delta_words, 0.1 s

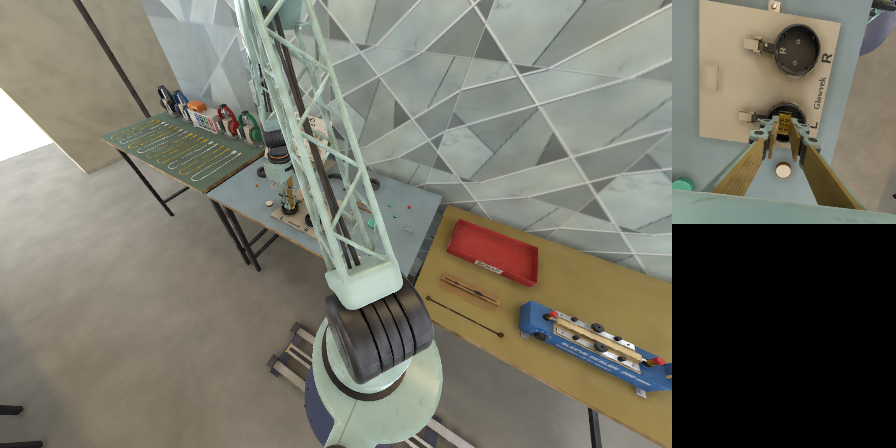R -220 729 775, 0 100 0, -51 0 -86, 21. Base. Camera 792, 0 75 66, 100 0 0

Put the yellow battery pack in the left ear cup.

R left 1 down 5 tipaway 0 close 4
